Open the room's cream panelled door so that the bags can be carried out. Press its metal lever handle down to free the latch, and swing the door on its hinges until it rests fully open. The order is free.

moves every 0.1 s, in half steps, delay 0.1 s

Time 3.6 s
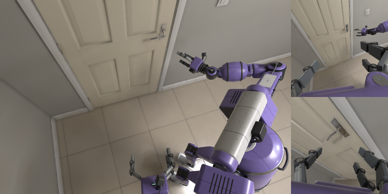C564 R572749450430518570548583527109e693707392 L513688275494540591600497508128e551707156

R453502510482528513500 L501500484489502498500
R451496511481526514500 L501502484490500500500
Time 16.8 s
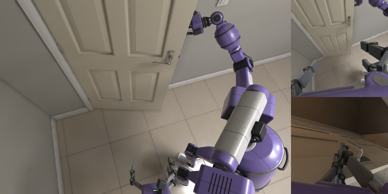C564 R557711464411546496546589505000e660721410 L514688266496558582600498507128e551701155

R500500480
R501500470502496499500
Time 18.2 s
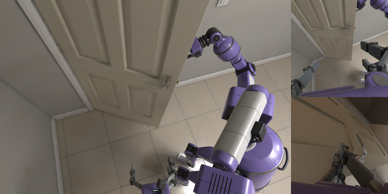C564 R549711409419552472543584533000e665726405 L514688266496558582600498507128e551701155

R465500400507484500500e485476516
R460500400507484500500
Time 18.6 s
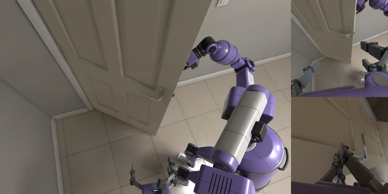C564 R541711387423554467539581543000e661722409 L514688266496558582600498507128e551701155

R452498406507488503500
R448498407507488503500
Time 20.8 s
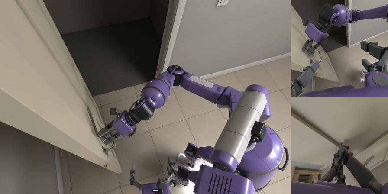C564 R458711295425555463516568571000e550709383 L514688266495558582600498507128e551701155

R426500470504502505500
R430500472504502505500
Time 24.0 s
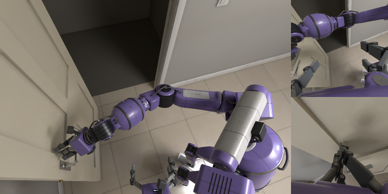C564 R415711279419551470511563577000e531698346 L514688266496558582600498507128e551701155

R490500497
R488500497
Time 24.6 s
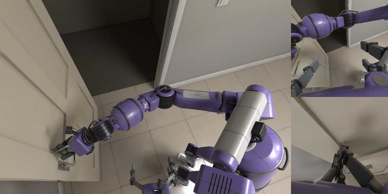C564 R414711279419551470511563577000e531697344 L514688266496558582600498507128e551701155

hold
hold
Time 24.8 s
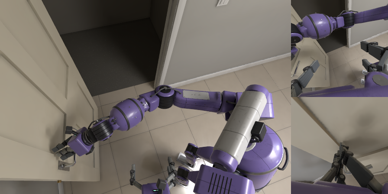C564 R414711279419551470511563577000e531697344 L514688266496558582600498507128e551701155

hold
hold
hold
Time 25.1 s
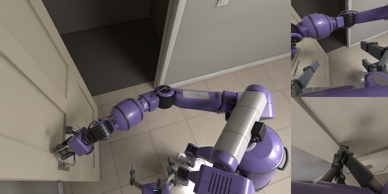C564 R414711279419551470511563577000e531697344 L514688266496558582600498507128e551701155

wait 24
R517498507
R537496513501500502540
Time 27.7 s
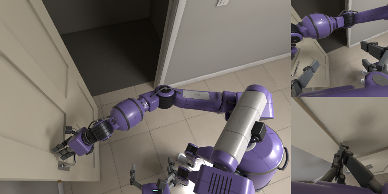C564 R414710279419551470511563577000e531697344 L514688266496558582600498507128e551701155

R552494521501500502540
R565492525500500500540
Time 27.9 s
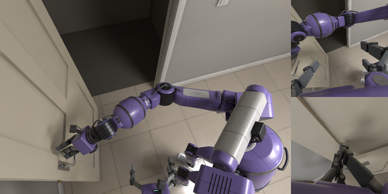C564 R419710280419550470511563577000e532699349 L514688266496557582600498507128e551701155

R573492529500500497540
R576492529500500497540
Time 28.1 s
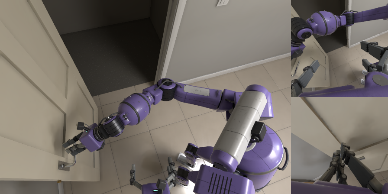C564 R427709283419550470511563577005e534701356 L514688266496557582600498507128e551701155

R570492526500500500540
R561494523500500500540
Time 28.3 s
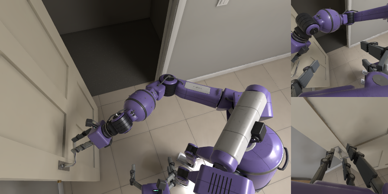C564 R435708287419550471511563577045e537702364 L514688266496557582600498507128e551701155

R547496518500500497540
R535496514500498497540
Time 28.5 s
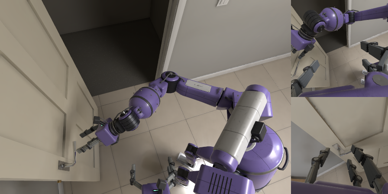C564 R442707289419550471511563577074e540704369 L514688266496557582600498507128e551701155

R517498507500498500540
R504500502500500500525
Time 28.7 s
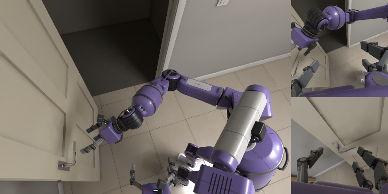C564 R445707291419551470511563577113e542704372 L514688266496557582600498507128e551701155

hold
hold
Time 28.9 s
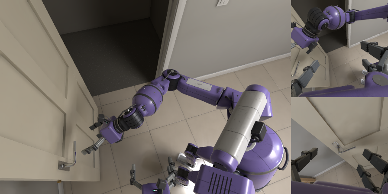C564 R445707291419550471511563577128e542704373 L514688266496557582600498507128e551701155

hold
hold
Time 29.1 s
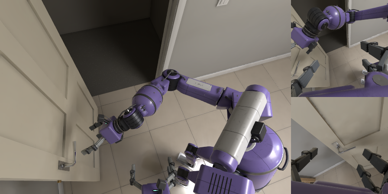C564 R445707291419551471511563577128e542704373 L514688266496558582600498507128e551701155

hold
hold
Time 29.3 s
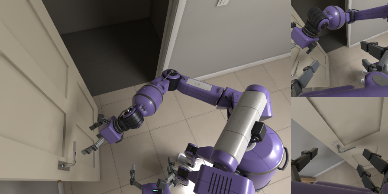C564 R445707291419551471511563577128e542704373 L514688266496558582600498507128e551701155

hold
hold
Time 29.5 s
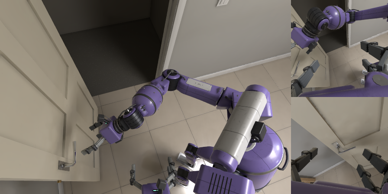C564 R445707291419551471511563577128e542704373 L514688266496558582600498507128e551701155

hold
hold
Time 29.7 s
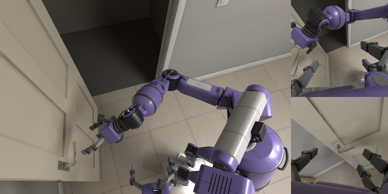C564 R445707291419551471511563577128e542704373 L514688266496558582600498507128e551701155

done
